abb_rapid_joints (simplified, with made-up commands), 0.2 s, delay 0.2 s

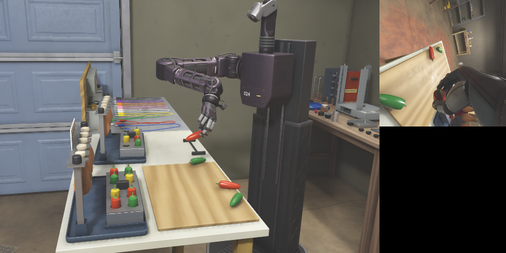R joints 90 33 -104 137 30 -73 42, 419 1 147, 48 -22 -85, 43 90 1, 21, tips 13 21 104, 20 54 105, 6 56 105, -8 34 51, -18 33 46. Torso joints 651. Base. Camera 1344 953 535, -65 -71 -27, -74 67 2
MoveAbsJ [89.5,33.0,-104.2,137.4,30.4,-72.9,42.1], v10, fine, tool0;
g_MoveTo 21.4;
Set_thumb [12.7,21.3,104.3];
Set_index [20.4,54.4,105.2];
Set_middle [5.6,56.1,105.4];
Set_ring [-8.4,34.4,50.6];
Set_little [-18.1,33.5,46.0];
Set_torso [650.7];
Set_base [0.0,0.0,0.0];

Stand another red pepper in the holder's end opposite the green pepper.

MoveAbsJ [100.3,46.6,-101.7,139.1,49.8,-73.0,54.3], v300, fine, tool0;
g_MoveTo 6.2;
Set_thumb [12.8,28.0,103.2];
Set_index [19.9,50.5,105.1];
Set_middle [5.5,53.8,104.7];
Set_ring [-8.4,35.3,49.5];
Set_little [-18.1,34.5,45.2];
Set_torso [651.6];
Set_base [0.0,0.1,0.0];
